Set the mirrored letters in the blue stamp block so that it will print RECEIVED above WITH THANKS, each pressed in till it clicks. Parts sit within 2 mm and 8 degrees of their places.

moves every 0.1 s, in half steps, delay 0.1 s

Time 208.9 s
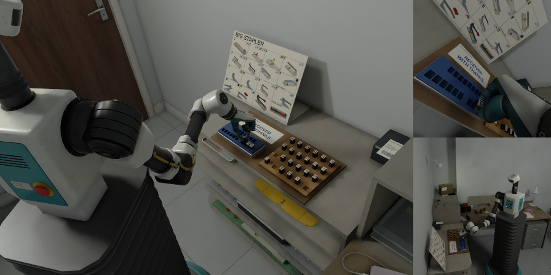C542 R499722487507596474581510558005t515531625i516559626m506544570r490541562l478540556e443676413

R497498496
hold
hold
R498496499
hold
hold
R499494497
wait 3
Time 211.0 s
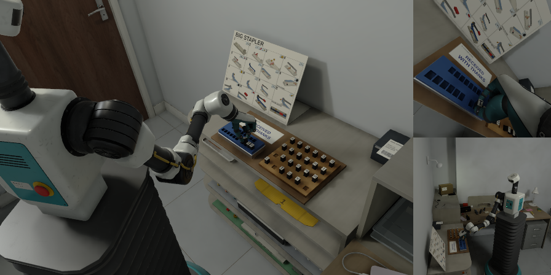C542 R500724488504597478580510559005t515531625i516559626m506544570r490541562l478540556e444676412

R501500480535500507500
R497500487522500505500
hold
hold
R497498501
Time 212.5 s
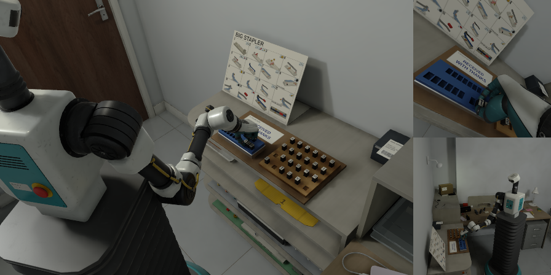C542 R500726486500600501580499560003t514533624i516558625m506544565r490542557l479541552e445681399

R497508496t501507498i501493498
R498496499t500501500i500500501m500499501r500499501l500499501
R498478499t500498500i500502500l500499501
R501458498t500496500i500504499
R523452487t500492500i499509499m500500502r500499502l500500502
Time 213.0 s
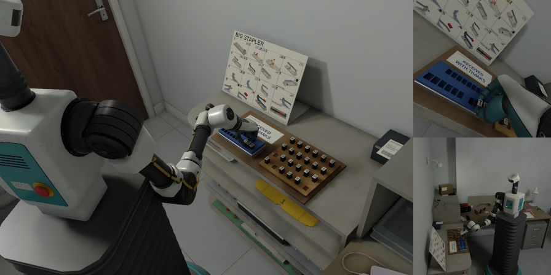C542 R500724486500600500580500560006t514531624i516560626m506544565r490542557l478541552e445681399

R556470470501498498500t501494500m500500502r500499504
R584488456m500500507l501498505
R596500449500498500500
R598502449r500500502l500500503
R596502449m500500502r500500502l500500502
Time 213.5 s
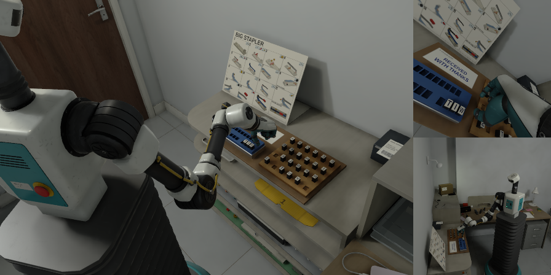C542 R518720476500600500579500561017t515525624i515569625m506543571r490541561l479539557e459679391

R593502451m500500502
R593502451500498500500m500500502r500500502
R593502451r500500502l501500501
R596502450
R577508459501498498500r500500502
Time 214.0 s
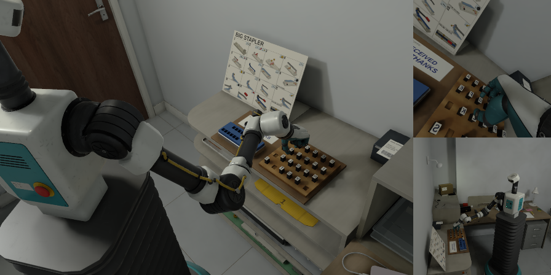C542 R543721463500600500579500562017t515524624i515570625m506543573r490541564l479539559e478671381

R550520472l500500501
R523522485m500500501
R506512497
R500502500
R497498501
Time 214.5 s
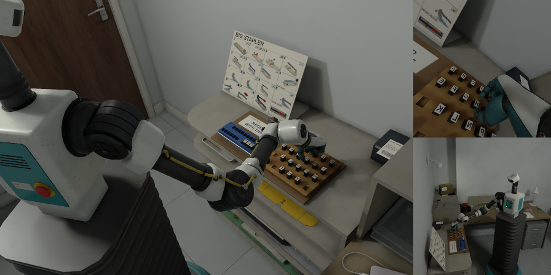C542 R553726458500600500578500562017t515524624i515569625m506543574r490541566l479539560e483667380

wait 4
R496496500
hold
hold
R497496501
hold
R497500501t500504500i500495500
R498512499
R498522499i500495500
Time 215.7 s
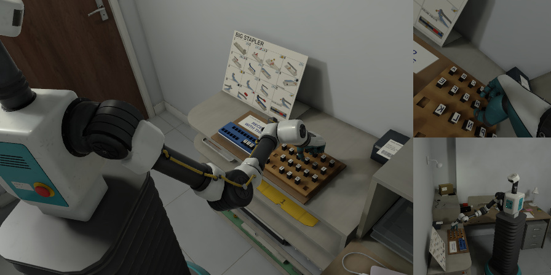C542 R553726458500600500578500562016t515525624i515569625m506543574r490541566l479539560e483667381

R498520499t500503500i500495500
R498510499i500495500
R498502499t500503500i501495500
Rt500503500i501495500
Rt500503500i501495500
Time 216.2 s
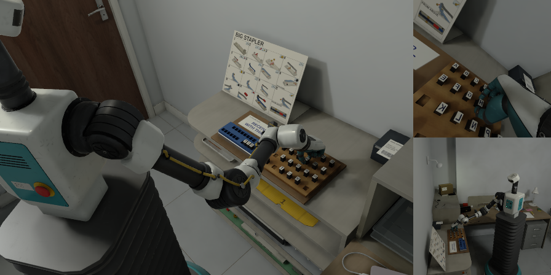C542 R553730458500600500578500562007t515530624i516561626m506543574r490541566l479539560e481668383

Rt500499500i500498499
Rt500504499i500495498m500500499r500500499l500500499
Rt501508498i501492497m500500497r500500497l500500497
Rl501500497
Rt500509498m500500497r500500497
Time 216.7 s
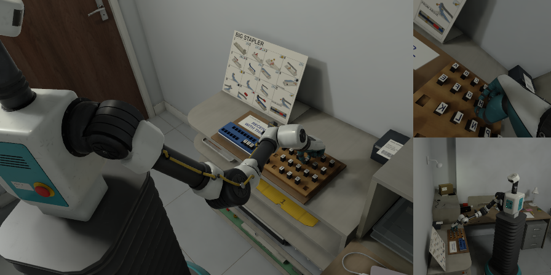C542 R553730458500600500578500562005t515531624i516558625m506543573r490541565l479539559e481668383

Rm500500497r500500497l501501497
Ri501492498m500500497
Rt501508498m500500497r499500497
Rm500500497r499500497l500500498
hold
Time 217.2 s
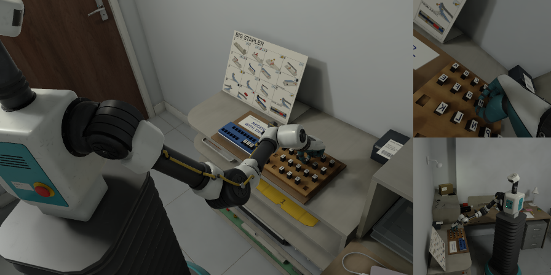C542 R553730458500600500578500562004t515532624i516558626m506544569r490541560l479540555e481668383

R498494499t501506498i501493497m500500497r500501497l500500498
R498482499t501505499i501494498m500500497l500501498
R498470504t501504499i501495498m500501498r500502499l500501499
R505472521t500504499i500496499m500501500r500501501l500500501
R508480540t500504499i500497499m500500502r500500502
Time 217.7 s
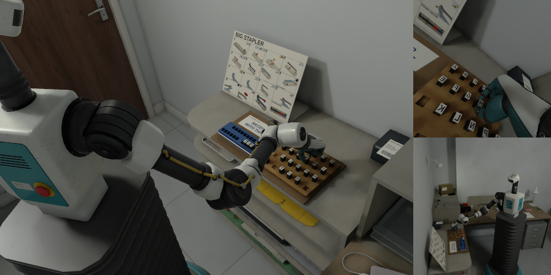C542 R553728458500600500578500562005t515531624i516558625m507544565r490542557l478541552e482668382

R495488558t500503499m500499503r500499503l501499502
R475494566l501500502
R453496568m500500502r500500502
R441496571i500497499m500500502l500500501
R431496572r500500501
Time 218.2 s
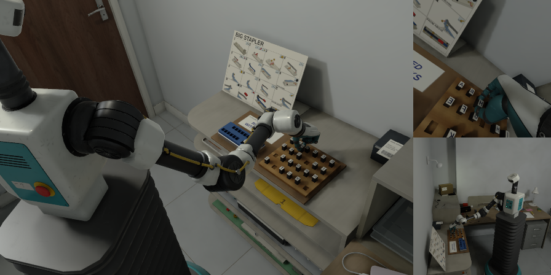C542 R550726473500600500578500562006t515531624i516559625m507543568r490541560l479540555e478667397

R421494574l500499501
R412488565
R404482554t500502500r500500501
R397478542492500498500m500500501
R394476531486500497500
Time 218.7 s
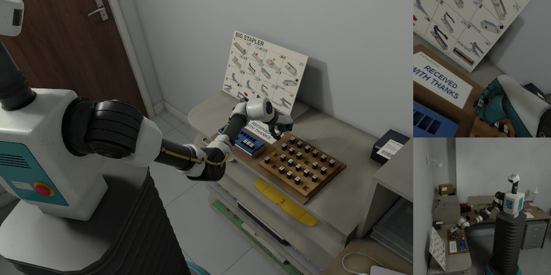C542 R530724491500600500578500562006t515531624i516559625m507543569r490541561l478539556e465671409

R398478519482502495500
R403486508482502495500
R414492496482502495500
R426498486482502495500
R443504480482502495500
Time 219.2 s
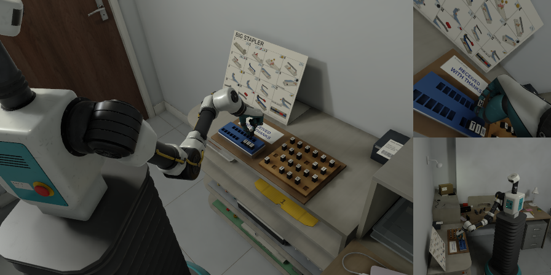C542 R505720495504599486579506561006t515530624i516559625m507543570r490541562l478539556e448674415

R461506475482502495500
R481502481488502496500
R491500491
R499498497
hold
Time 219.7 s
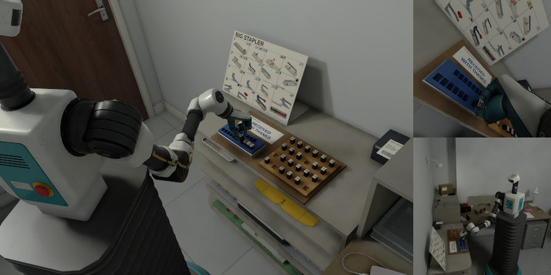C542 R496722490507596474580510558006t515530624i516559625m507543570r490541562l478539556e441675415

hold
hold
R500500500497498505500
R503504499494498508500
R503504499495498506500
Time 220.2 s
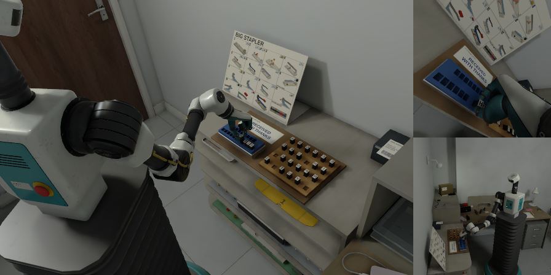C542 R497722490505596473580513559006t515530624i516559625m507543570r490541562l478539556e441675415

R498504499
R497500505
R498498508
R498498508
R499498502506500501500
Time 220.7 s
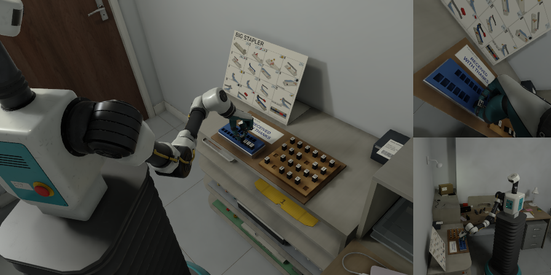C542 R497724491503596471579515559006t515530624i516558625m507543570r490541562l478539556e443673418

R499500493520500501500
R499500484530500502500
R500500478537500503500
R499500479536500505500
R497500487523500503500
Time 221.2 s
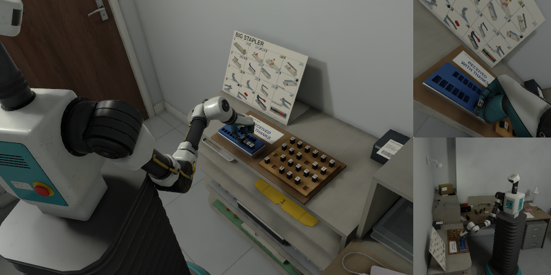C542 R497724490501600493579504561006t515530624i516558625m507543570r490541562l478539556e443678408

hold
hold
R497498501500500500500
Rt501505498
R499498497t501510497i501492498m500500499
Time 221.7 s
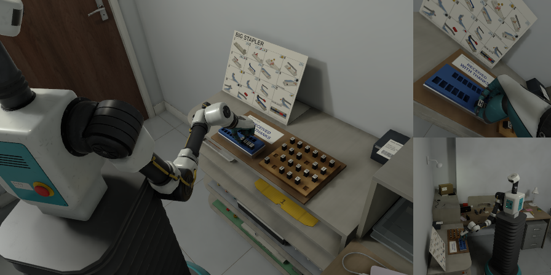C542 R497725489500600500579500561006t515530624i516558625m507543570r490541562l478539556e443680402

R499504497t501514496i502487496m500500497r500500498l500501498
R496514498i502486495r500500497l501501498
R496522498t501513496m500500497l501501498
R496518495m500500497r500501497l500501498
R496516495t502514496m500500497l500501498
